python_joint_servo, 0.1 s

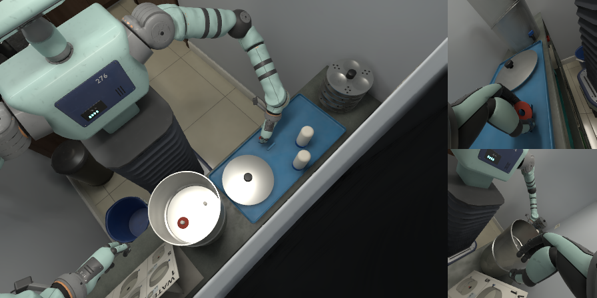R joints 93 77 -85 98 163 -82 -46, 429 -219 379, 0 0 -100, -17 99 0, 24, tips 13 21 104, 18 58 105, 3 58 106. L joints 15 67 -43 85 118 -49 -48, 369 372 20, -9 -2 -100, -58 81 4, 9, tips 14 -23 104, 13 -53 104, 5 -37 55. Torso joints 371. Base. Camera 611 15 989, -31 20 -93, 68 73 -7
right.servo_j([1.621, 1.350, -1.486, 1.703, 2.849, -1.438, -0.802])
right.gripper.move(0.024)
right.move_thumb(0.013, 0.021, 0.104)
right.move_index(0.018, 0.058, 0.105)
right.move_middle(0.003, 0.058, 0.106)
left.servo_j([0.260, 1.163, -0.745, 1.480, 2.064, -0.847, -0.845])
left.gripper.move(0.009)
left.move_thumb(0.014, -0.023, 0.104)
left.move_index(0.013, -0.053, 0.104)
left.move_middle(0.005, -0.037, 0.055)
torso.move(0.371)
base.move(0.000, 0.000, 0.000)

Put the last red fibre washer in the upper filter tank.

right.move_thumb(0.013, 0.022, 0.104)
left.servo_j([0.265, 1.203, -0.741, 1.533, 2.063, -0.849, -0.801])
left.gripper.move(0.000)
left.move_thumb(0.014, -0.030, 0.103)
left.move_index(0.014, -0.050, 0.103)
left.move_middle(0.005, -0.037, 0.053)
